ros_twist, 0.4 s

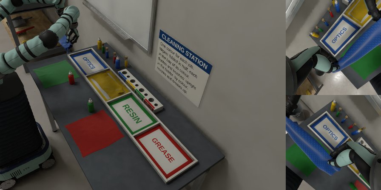R 542 -90 270, -63 8 -77, 77 1 -63, 2, tips 12 32 105, 18 45 106, 4 47 105. L 550 85 278, -62 3 -78, -78 2 62, 0, tips 13 -31 105, 18 -43 106, 3 -42 105. Base. Camera 95 -1402 1066, 47 56 -68, 80 -60 7

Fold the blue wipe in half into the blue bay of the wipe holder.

right_twist: {linear: {x: 0.020, y: 0.009, z: -0.053}, angular: {x: 0.29, y: -0.30, z: -0.03}}
right_gripper: {position: 0.000}
right_thumb: {thumb_x: 0.000, thumb_y: 0.000, thumb_z: 0.000}
right_index: {index_x: 0.000, index_y: 0.000, index_z: 0.000}
right_middle: {middle_x: 0.000, middle_y: 0.000, middle_z: 0.000}
left_twist: {linear: {x: 0.018, y: -0.002, z: 0.006}, angular: {x: 0.12, y: -0.28, z: -0.02}}
left_gripper: {position: 0.000}
left_thumb: {thumb_x: 0.000, thumb_y: 0.000, thumb_z: 0.000}
left_index: {index_x: 0.000, index_y: 0.000, index_z: 0.000}
left_middle: {middle_x: 0.000, middle_y: 0.000, middle_z: 0.000}
cmd_vel: {linear: {x: 0.000, y: 0.000}, angular: {z: 0.000}}
